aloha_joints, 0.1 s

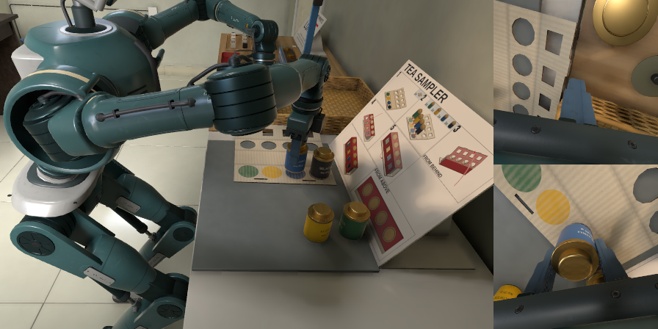R joints 110 18 -110 86 -70 79 -91, 489 -58 70, 0 -1 -100, 45 89 -1, 50. L joints 111 56 -107 113 -70 74 -128, 417 190 74, -1 -25 -97, 2 97 -25, 0. Torso joints 256. Base. Camera 313 -716 519, 7 80 -59, 100 -4 5
[1.934, 0.976, -1.870, 1.968, -1.227, 1.298, -2.238, 0.00, 1.923, 0.322, -1.916, 1.496, -1.217, 1.385, -1.595, 0.46, 0.256, 0.000, 0.000, 0.000]

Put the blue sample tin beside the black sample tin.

[1.934, 0.975, -1.870, 1.968, -1.227, 1.298, -2.238, 0.00, 1.913, 0.319, -1.919, 1.487, -1.222, 1.381, -1.600, 0.37, 0.256, 0.000, 0.000, 0.000]
